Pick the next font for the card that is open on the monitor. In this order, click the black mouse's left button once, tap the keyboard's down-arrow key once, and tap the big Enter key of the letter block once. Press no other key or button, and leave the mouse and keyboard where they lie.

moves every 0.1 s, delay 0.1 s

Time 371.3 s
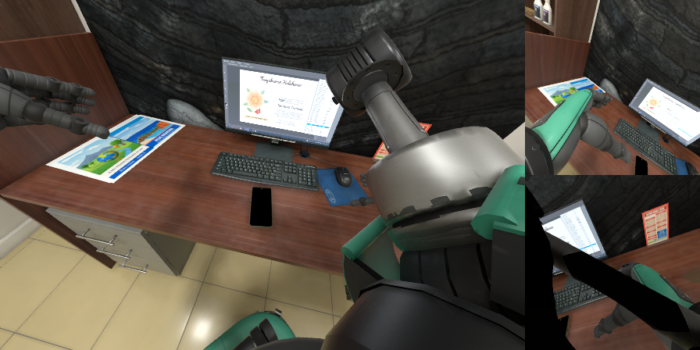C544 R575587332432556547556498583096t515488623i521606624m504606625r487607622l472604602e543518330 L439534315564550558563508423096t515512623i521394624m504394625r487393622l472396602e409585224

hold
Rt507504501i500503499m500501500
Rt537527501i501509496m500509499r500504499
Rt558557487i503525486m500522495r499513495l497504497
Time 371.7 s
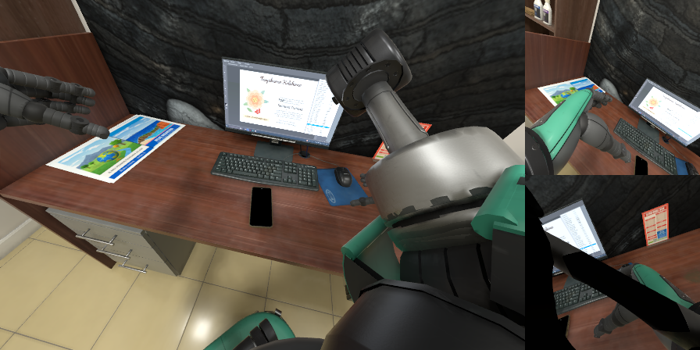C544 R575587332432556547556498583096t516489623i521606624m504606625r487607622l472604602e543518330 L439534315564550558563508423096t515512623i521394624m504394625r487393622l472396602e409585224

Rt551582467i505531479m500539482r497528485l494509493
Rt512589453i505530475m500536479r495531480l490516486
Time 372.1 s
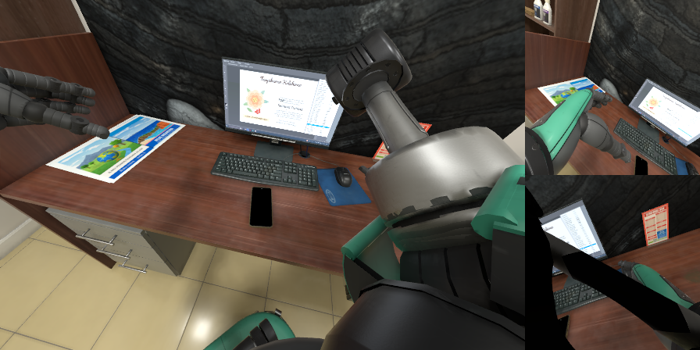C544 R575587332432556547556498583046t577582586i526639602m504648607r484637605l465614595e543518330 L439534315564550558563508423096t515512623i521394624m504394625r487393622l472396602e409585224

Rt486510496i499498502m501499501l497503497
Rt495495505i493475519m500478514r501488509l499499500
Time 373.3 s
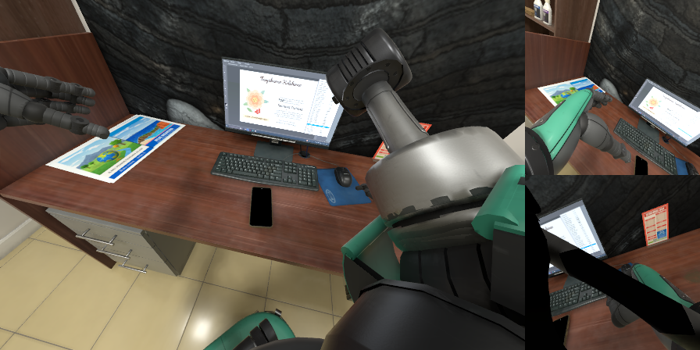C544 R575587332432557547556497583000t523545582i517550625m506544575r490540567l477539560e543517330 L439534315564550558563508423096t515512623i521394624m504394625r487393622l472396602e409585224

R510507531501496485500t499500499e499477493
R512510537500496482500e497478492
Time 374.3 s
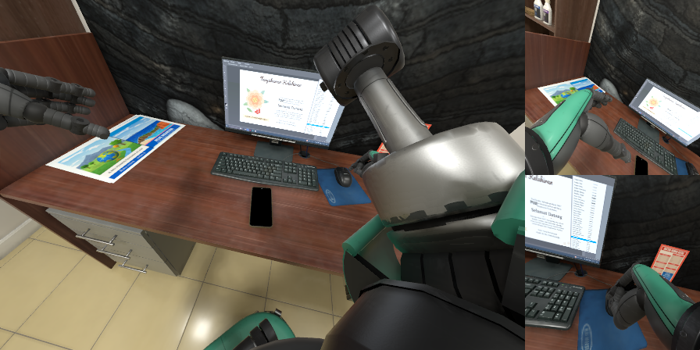C544 R588599368469585542532468589000t521544580i517547624m506544574r490540566l478539559e535514328 L439534315564550558563508423096t515512623i521394624m504394625r487393622l472396602e409585224

R509517536501497480500
R508518534501497481500
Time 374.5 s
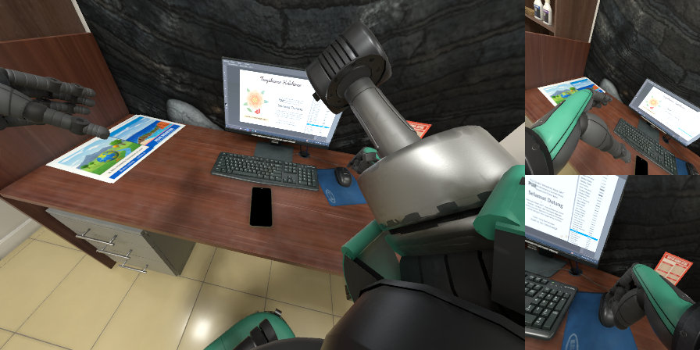C544 R590602376480589542525463590000t521544580i517547624m506544574r490540566l478539559e533519329 L439534315564550558563508423096t515512623i521394624m504394625r487393622l472396602e409585224

R506519530501496483500
R504517523501497486500
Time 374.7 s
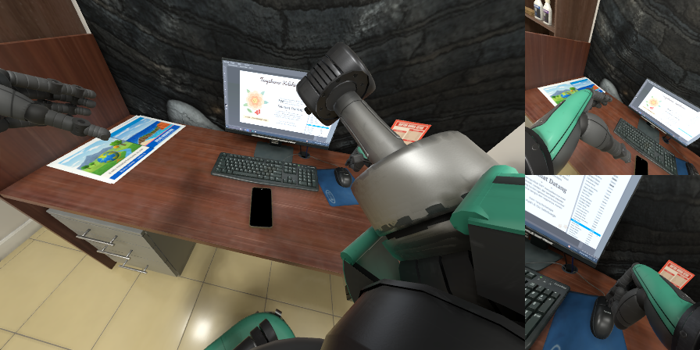C544 R592606383491590542517460590000t521544580i517547624m506544574r490540566l478539559e531524329 L439534315564550558563508423096t515512623i521394624m504394625r487393622l472396602e409585223

R502513515500499490500
R501508507500500494500e500507501
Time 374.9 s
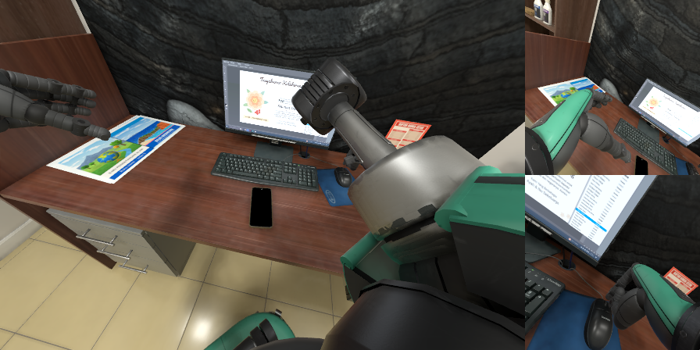C544 R593610389499591542510458590000t521544580i517547624m506544574r490540566l478539559e530529330 L439534315564550558563508423096t515512623i521394624m504394625r487393622l472396602e409585223

R500504502e502501501 L500499499
hold
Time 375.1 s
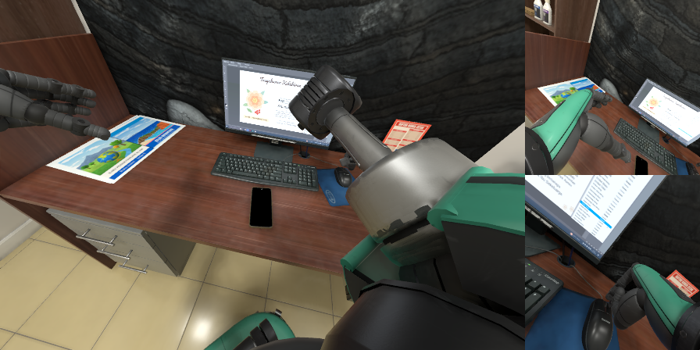C544 R594612390504591542508458590000t521544580i517547624m506544574r490540566l478539559e530530330 L439534315564550558563508423096t515512623i521394624m504394625r487393622l472396602e409585224

hold
hold
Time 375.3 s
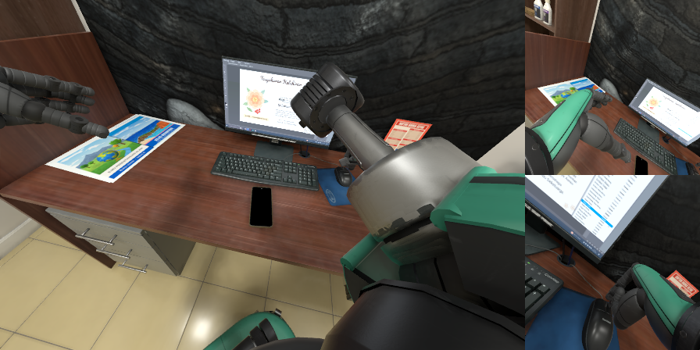C544 R594611390504591542508458590000t521544580i517547624m506544574r490540566l478539559e530529330 L439533315564550558563508423096t515512623i521394624m504394625r487393622l472396602e409584224

R503508505e510502502
R505516509e518504504
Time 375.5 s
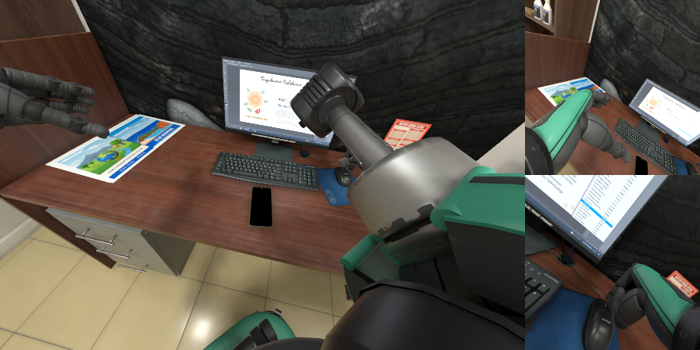C544 R594612390504591542508458590000t521544580i517547624m506544574r490540566l478539559e530530330 L439533315564550558563508423096t515512623i521394624m504394625r487393622l472396602e409584224

R505519508e521503504
R503518504e518501503
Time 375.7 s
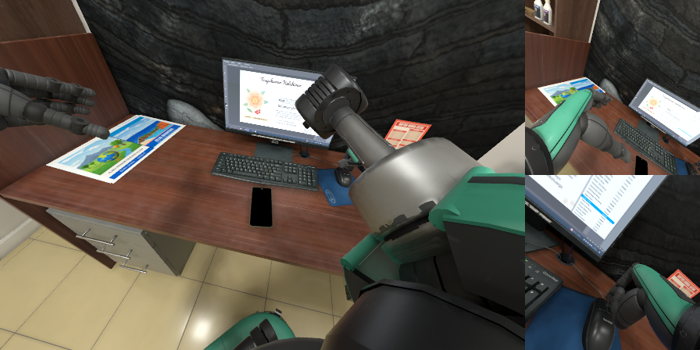C544 R595616393504591542508458590000t521544580i517547624m506544574r490540566l478539559e536531331 L439534315564550558563508423096t515512623i521394624m504394625r487393622l472396602e409585224

R501513502e515499502
R500511500e513501502
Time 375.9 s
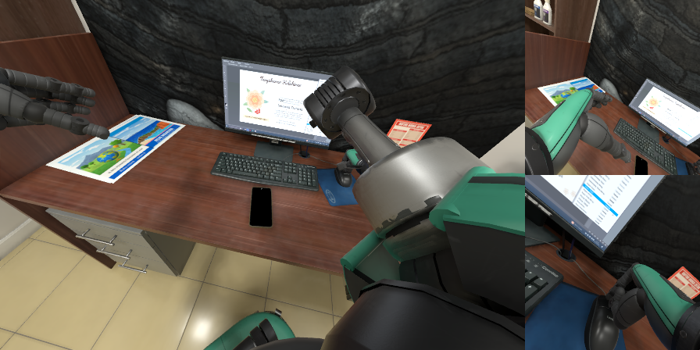C544 R595619393504591542508458590000t521544580i517547624m506544574r490540566l478539559e537531331 L439534315564550558563508423096t515512623i521394624m504394625r487393622l472396602e409585223

R500509499e510500501
Re506498500
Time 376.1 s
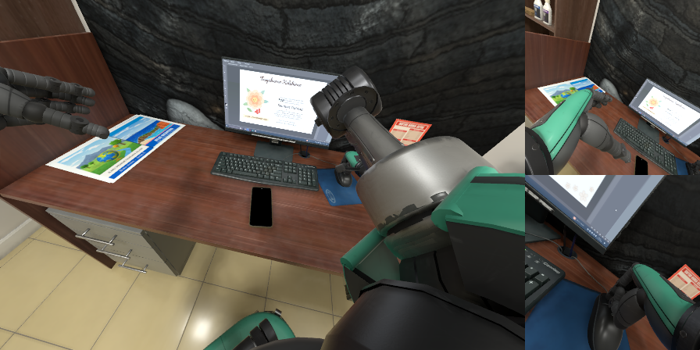C544 R596621394504591542508457590000t521544580i517547624m506544574r490540566l478539559e540530332 L439534315564550558563508423096t515512623i521394624m504394625r487393622l472396602e409584224

R500495499
R498485499500499500500
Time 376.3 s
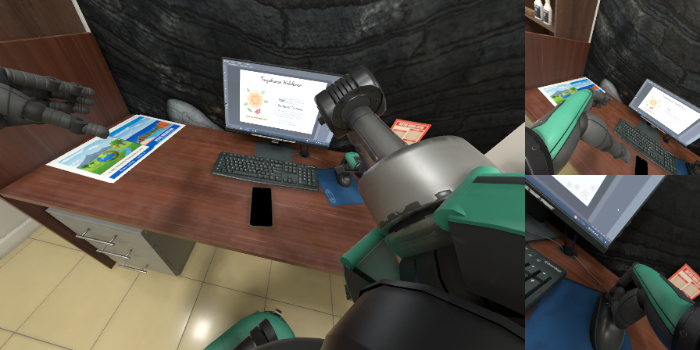C544 R596622394504590543508457590000t521544580i517548625m506544574r490540566l478539559e542530332 L439534315565550558563508423096t515512623i521394624m504394625r487393622l472396602e409585224

R488481496500495500500
R475482492499491500500
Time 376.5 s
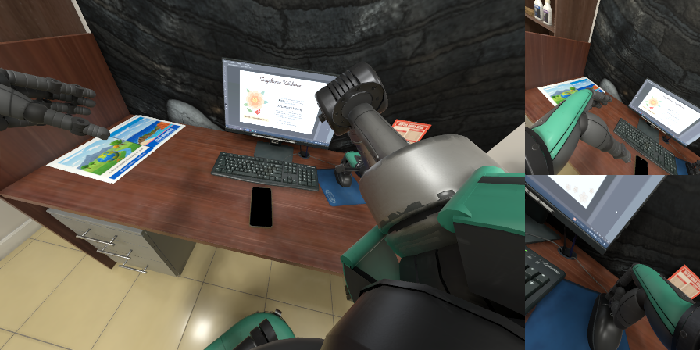C544 R595620393504590543507457590000t521544580i517547624m506544574r490540566l478539559e540528331 L439534315564550558563508423096t515512623i521394624m504394625r487393622l472396602e409585223

R463487488499487500500
R455491486499485500500
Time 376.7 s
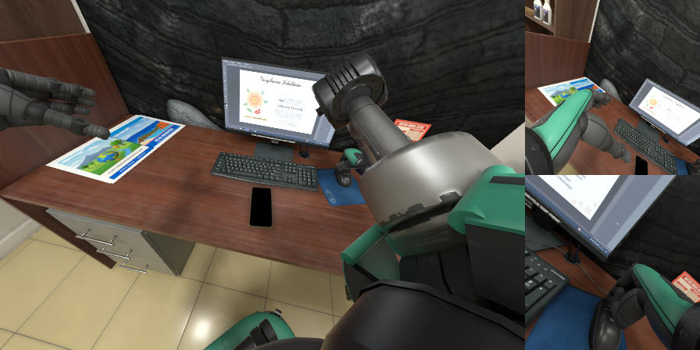C544 R590616392501591542502458591000t521544580i517547624m506544574r490540566l478539559e537524331 L439534315564550558563508423096t515512623i521394624m504394625r487393622l472396602e409585223

R452495485499484500500
R451498485499484500500
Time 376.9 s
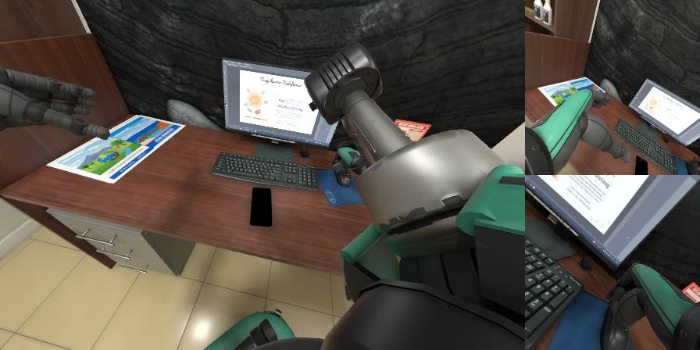C544 R581614389497591542492458591000t521544580i517547624m506544574r490540566l478539559e533522330 L439534315564550558563508423096t515512623i521394624m504394625r487393622l472396602e409585224

R452502484499484500500e486488494
R451503484499484500500e496484495
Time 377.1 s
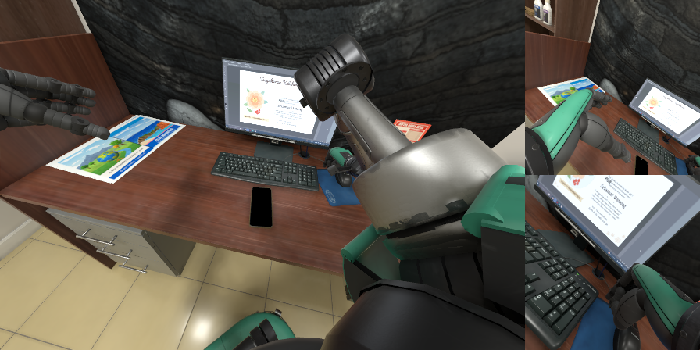C544 R571613386493591541482459589000t521544580i517547624m506544574r490540566l478539559e528520328 L439534315564550558563508423096t515512623i521394624m504394625r487393622l472396602e409585224

R452505484499483501500e502481496
R452507485498483501500e498487496
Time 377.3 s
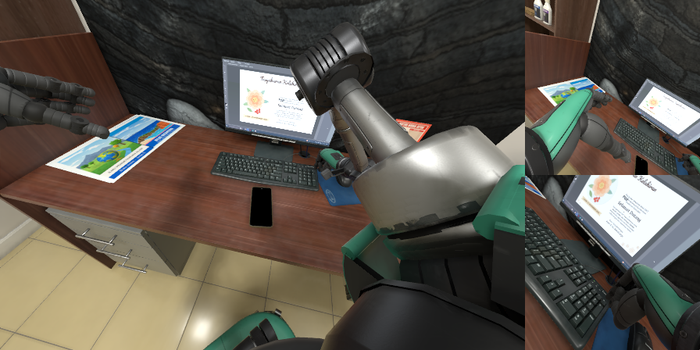C544 R561614382489591539472459587000t521544580i517547624m506544574r490540566l478539559e527517327 L439534315564550558563508423096t515512623i521394624m504394625r487393622l472396602e409584224

R457509487498485500500e502490497
R464510489499488500500e502495499
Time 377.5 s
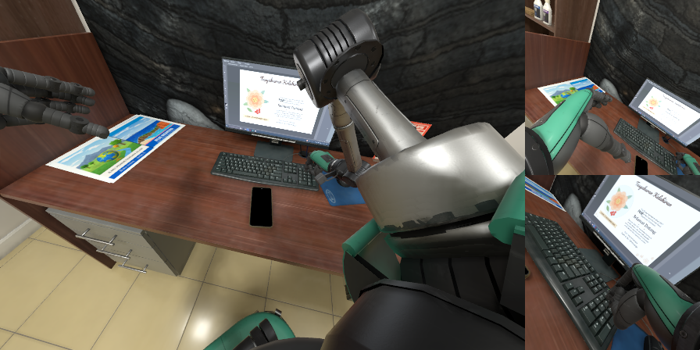C544 R551615379484592537462460583000t521544580i517547624m506544574r490540566l478539559e527514326 L439534315564550558563508423096t515512623i521394624m504394625r487393622l472396602e409585224

R475508492500491501500
R484506495500494501500
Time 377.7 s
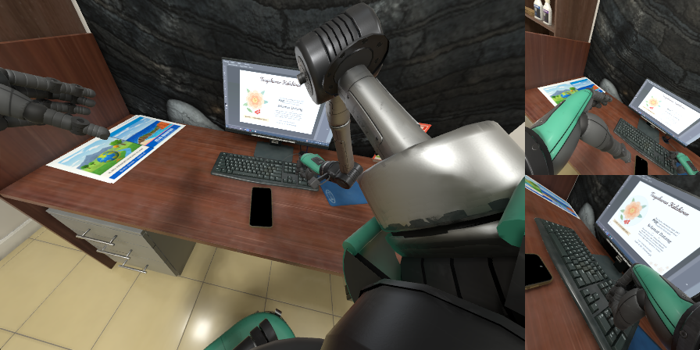C544 R543617376481592534454461580000t521544580i517547624m506544574r490540566l478539559e527513326 L439534315564550558563508423096t515512623i521394624m504394625r487393622l472396602e409585224

R493504498499497500500
R498502499
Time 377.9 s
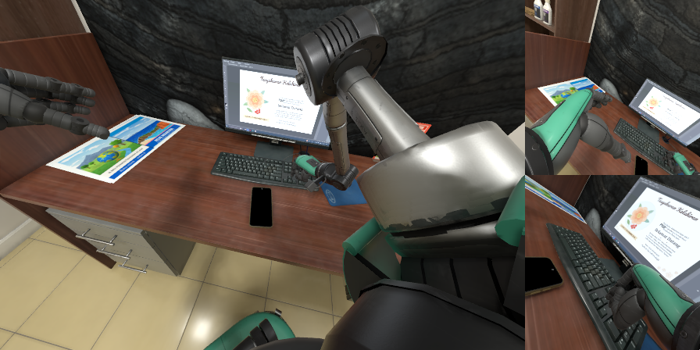C544 R538619375479592533450461577000t521544580i517547624m506544574r490540566l478539559e526514326 L439534315564550558563508423096t515512623i521394624m504394625r487393622l472396602e409585224

hold
hold
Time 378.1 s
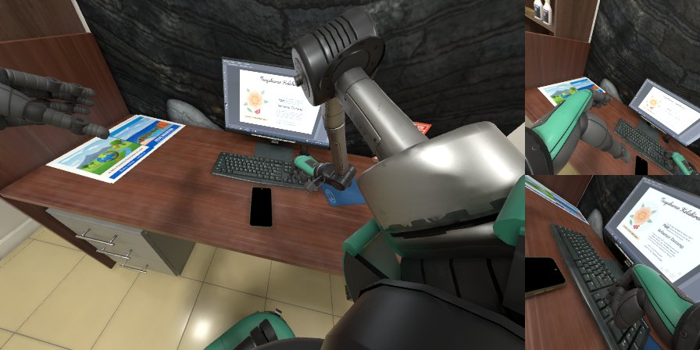C544 R538619375479592533450461578000t521544580i517547624m506544574r490540566l478539559e526514326 L439534315564550558563508423096t515512623i521394624m504394625r487393622l472396602e409585224

hold
R500506498
R500513497
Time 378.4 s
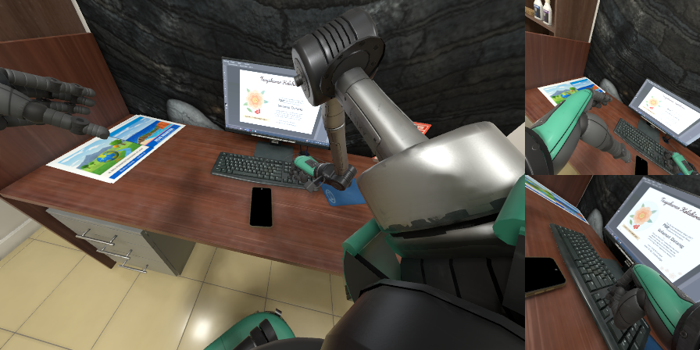C544 R538620375479592532450461578000t521544580i517547624m506544574r490540566l478539559e526514326 L439534315564550558563508423096t515512623i521394624m504394625r487393622l472396602e409585224

R500515498
R501512500
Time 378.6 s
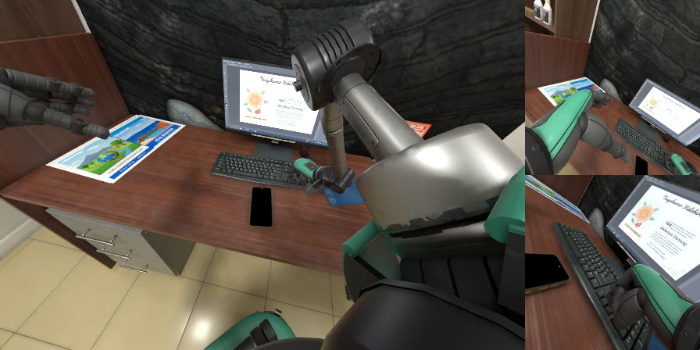C544 R538623374479592532450461578000t521544580i517547624m506544574r490540566l478539559e526516326 L439534315564550558563508423096t515512623i521394624m504394625r487393622l472396602e409585224

R501509500
R500506499
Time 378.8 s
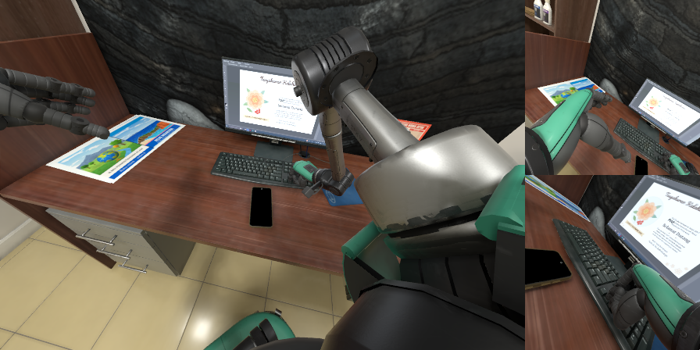C544 R538625374479592533450461578000t521544580i517547624m506544574r490540566l478539559e527518327 L439534315564550558563508423096t515512623i521394624m504394625r487393622l472396602e409585224

R500496499
R497486502
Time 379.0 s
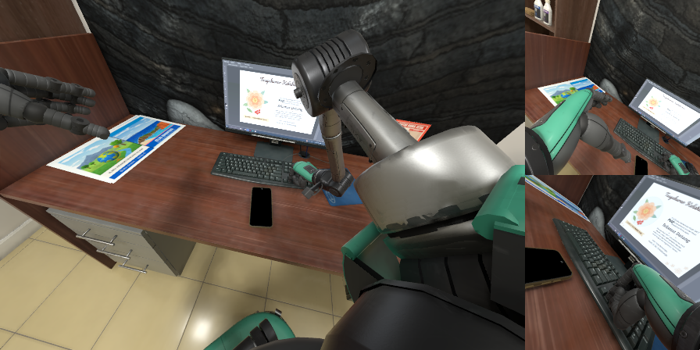C544 R538625374479592533450461577000t521544580i517548625m506544574r490540566l478539559e527519328 L439534315564550558563508423096t515512623i521394624m504394625r487393622l472396602e409585224

R484481516
R471484527
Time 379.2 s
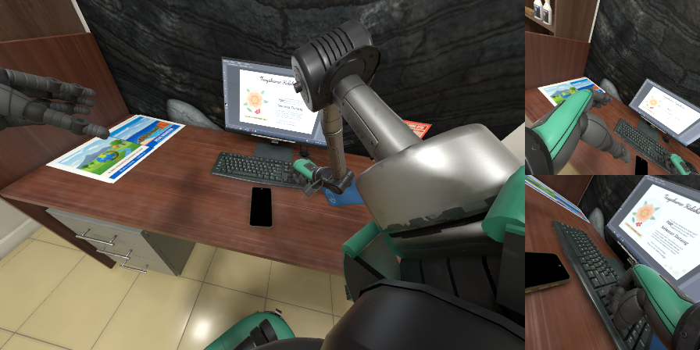C544 R537622375479592533450461578000t521544580i517547624m506544574r490540566l478539559e526516326 L439534315564550558563508423096t515512623i521394624m504394625r487393622l472396602e409585223

R469493528
R477501520
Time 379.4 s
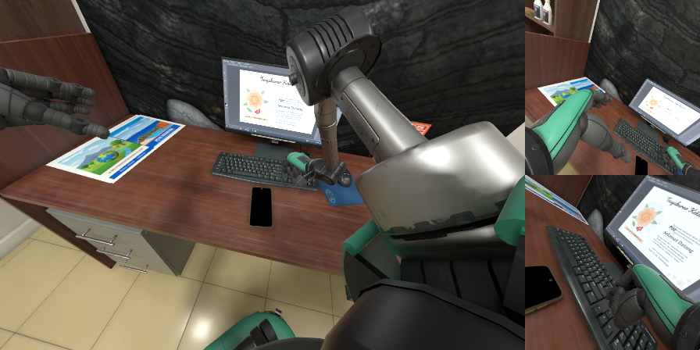C544 R529619383479592532450461577000t521544580i517547624m506544574r490540566l478539559e523513325 L439534315564550558563508423096t515512623i521394624m504394625r487393622l472396602e409585224

R489504511
R496502504
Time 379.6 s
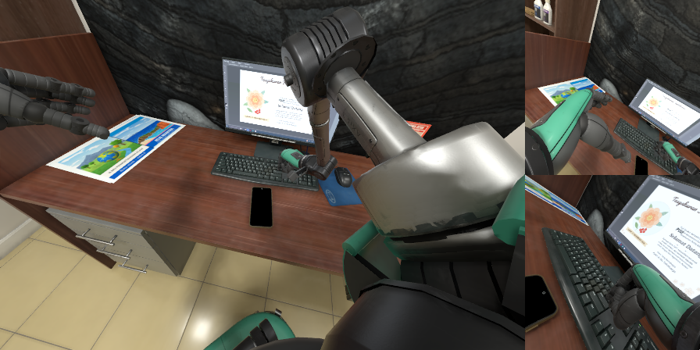C544 R527620385479592532450462578000t521544580i517547624m506544574r490540566l478539559e522514324 L439534315564550558563508423096t515512623i521394624m504394625r487393622l472396602e409585224

hold
hold
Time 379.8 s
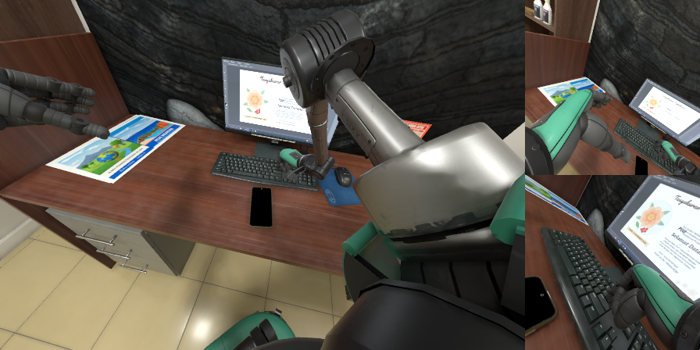C544 R526620385479592532450462578000t521544580i517547624m506544574r490540566l478539559e522514324 L439534315564550558563508423096t515512623i521394624m504394625r487393622l472396602e409585223

R500500500
hold
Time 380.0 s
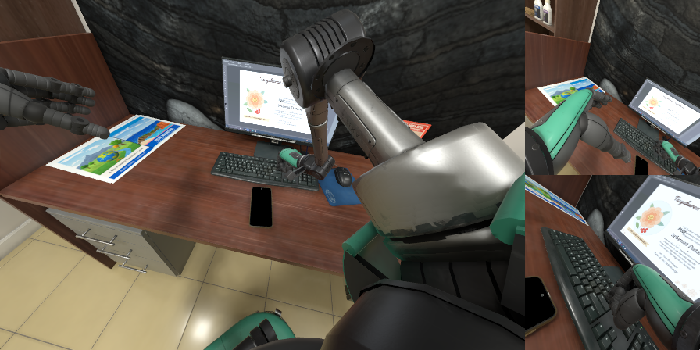C544 R526620385479592532450461578000t521544580i517547624m506544574r490540566l478539559e522514324 L439534315564550558563508423096t515512623i521394624m504394625r487393622l472396602e409585224

Re498503500
R500503500
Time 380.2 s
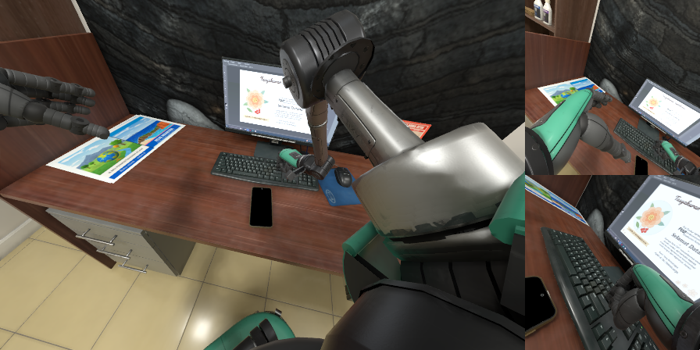C544 R526621385479592532450461578000t521544580i517547624m506544574r490540566l478539559e521515324 L439534315564550558563508423096t515512623i521394624m504394625r487393622l472396602e409585224

R500506499e496509501
R500510499e495511501
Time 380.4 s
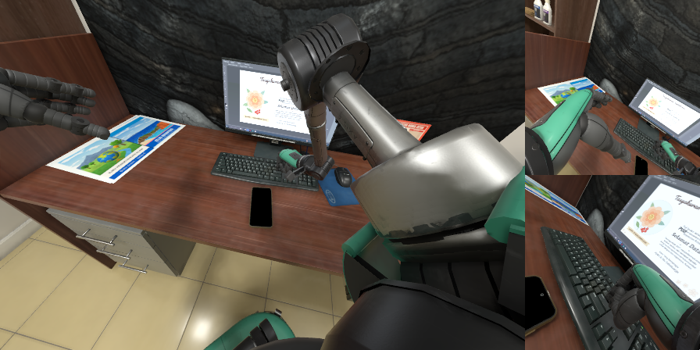C544 R526621386479592533450461578000t521544580i517547624m506544574r490540566l478539559e521515324 L439534315564550558563508423096t515512623i521394624m504394625r487393622l472396602e409585224

R500510500e495512501
R500509500e496512501
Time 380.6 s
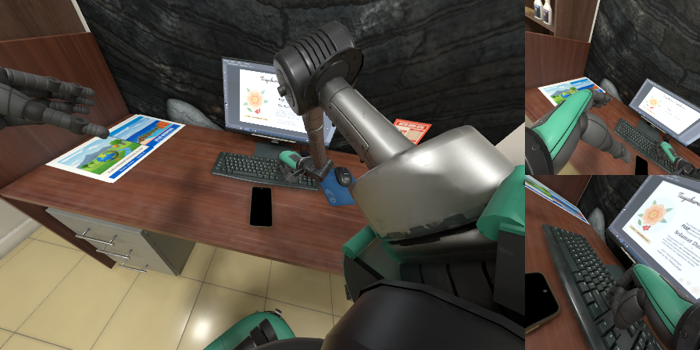C544 R526623385479592532450461578000t521544580i517547624m506544574r490540566l478539559e520518325 L439534315564550558563508423096t515512623i521394624m504394625r487393622l472396602e409585224

hold
R500494499
